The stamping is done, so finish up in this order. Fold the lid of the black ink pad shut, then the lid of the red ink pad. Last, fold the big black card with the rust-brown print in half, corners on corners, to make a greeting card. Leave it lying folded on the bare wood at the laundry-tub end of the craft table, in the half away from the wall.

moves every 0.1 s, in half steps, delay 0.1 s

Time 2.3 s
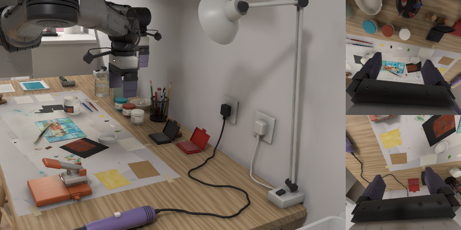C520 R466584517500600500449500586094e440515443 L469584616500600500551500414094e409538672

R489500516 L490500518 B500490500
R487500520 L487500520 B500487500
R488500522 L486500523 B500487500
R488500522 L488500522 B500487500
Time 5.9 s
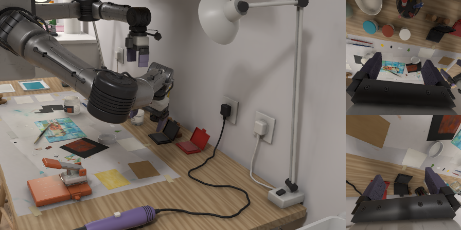C520 R484619547480596521409474531094e472568461 L469584616500600500551500414094e409539672

R514518567493456488500e551490584
R517514560490456485500e546480580
R521508555489458483500e541472580
R524504549487460482500e536464576
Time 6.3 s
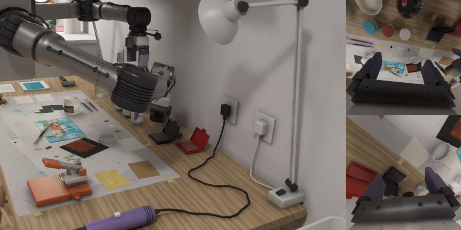C520 R487622560483598511402483504094e480566475 L469584616500600500551500414094e409539672

R526500541487464482500e531458572
R529496534487466482500e525458562
R529492527487470482500e520458558
R530490521485474484500e516456556
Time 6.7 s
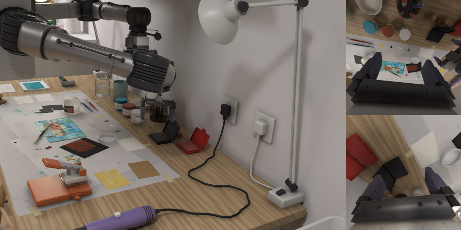C520 R492623569494600498403494478094e487558490 L469584616500600500551500414094e409539672

R530488517485478484500e512460549
R527486513488480484500e508464540
R524488511490484488500e506468532
R519488507492488491500e503478524
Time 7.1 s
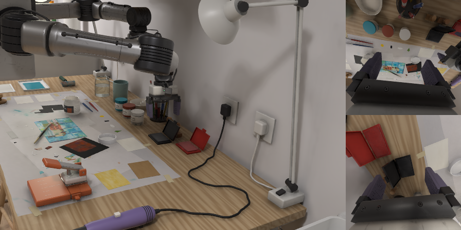C520 R499620573509599487408503460094e490548502 L469584616500600500551500414094e409539672

R513490506494492494500e502486518
R508496502495494496500e501490509
R504500500
hold
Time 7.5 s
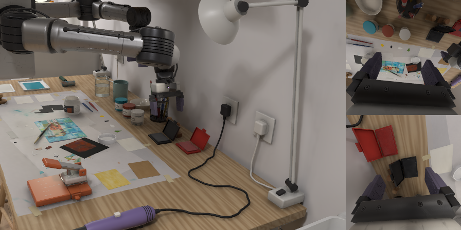C520 R502619574514598484411505455094e490546504 L469584616500600500551500414094e409538672

hold
hold
R500524519514500508500
R501548535526500512500
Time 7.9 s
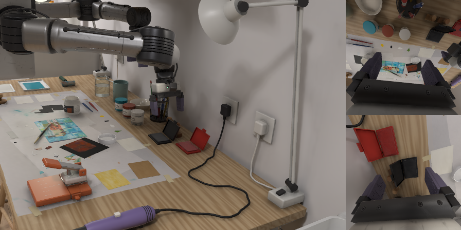C520 R502619574514598484411505454094e490547504 L469584616500600500551500414094e409538672

R502554537527500513500
R501548528523500509500
R497540514513500506500
R491530501505500504500
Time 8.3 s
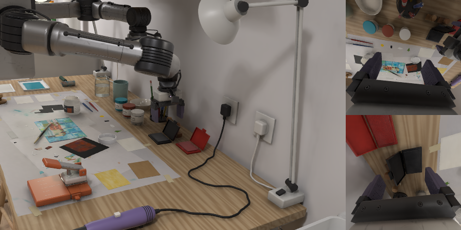C520 R502628580506600500411505455094e489554504 L469584616500600500551500414094e409538672

R477512491500500504500
R465496482498500504500e501488487
R455492477496500505500e501486483
R447500472497500507500
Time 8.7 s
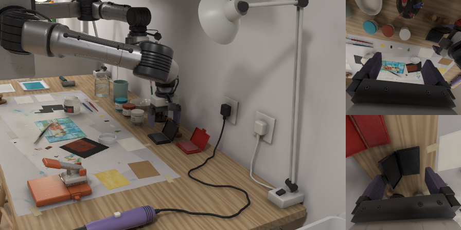C520 R498631579503600502411503455094e489555502 L469584616500600500551500414094e409538672

R444512471497500507500
R444522471495500508500
R448530474494500513500
R455536477492500517500
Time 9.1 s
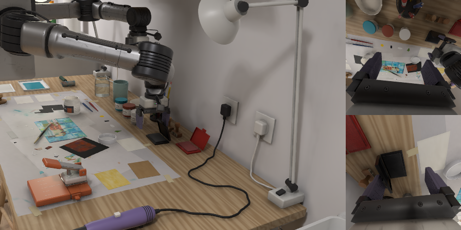C520 R487633573498600499411498455094e489556498 L469584616500600500551500414094e409539672

R469538484492500517500
R481538493492500514500
R493532500
R497526499
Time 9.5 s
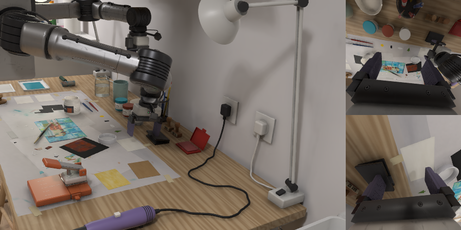C520 R479642570486599493412485456093e488562499 L469584616500600500551500414094e409538672

R498520497
R498520497
R498518497
hold
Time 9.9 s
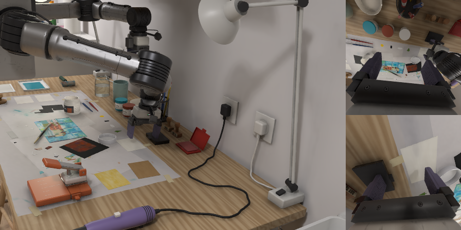C520 R480643570488599495411487456092e488562498 L469584616500600500551500414094e409539672

R498510497
R498474497e503480498
R502434499
R521412503498500501500
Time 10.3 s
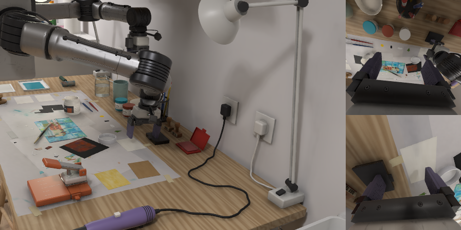C520 R479639570487599494411486456094e488558497 L468584616500600500551500414094e409539672

R540422508497498495500
R567444512494498487500
R589462517493498481500
R604472519492498476500e506474536
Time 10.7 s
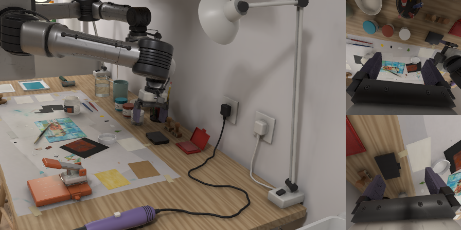C520 R490625571493599491411490455094e489551499 L469584616500600500551500414094e409538672

R609476519492498476500e506472539
R611478518492498476500
R602480516493498478500
R564486512496498486500
